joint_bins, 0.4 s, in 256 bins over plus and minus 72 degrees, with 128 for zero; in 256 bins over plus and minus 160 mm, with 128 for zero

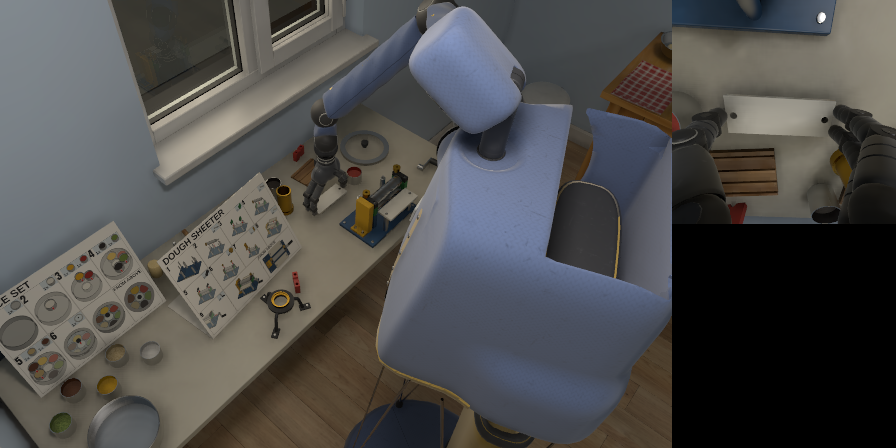R joints 71 68 -115 96 -47 -12 47, 560 -580 32, 0 0 -100, 37 93 0, 139, tips 0 -87 176, 15 74 177, -15 74 177. Torso joints 911. Base. Camera 46 692 1523, 23 -60 -77, -93 -35 0

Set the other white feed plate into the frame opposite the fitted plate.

130 130 129 131 125 128 128 207 128 128 128 128 128 128 128 128 128 128 128 128 128
